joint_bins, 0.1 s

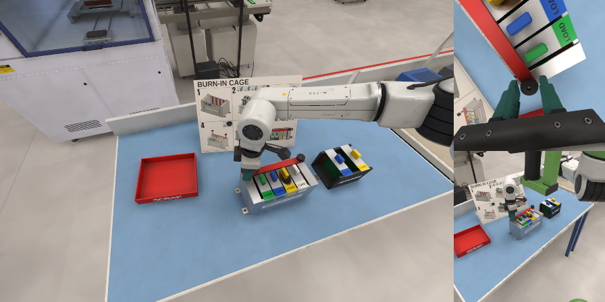R joints 47 80 -108 98 -102 74 165, 767 26 139, 0 0 -100, -93 37 0, 35. Torso joints 613. Base. Camera 512 173 644, 56 -17 -81, -29 -96 0

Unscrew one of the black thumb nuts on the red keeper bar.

128 128 128 128 128 128 129 54 128 128 128 128
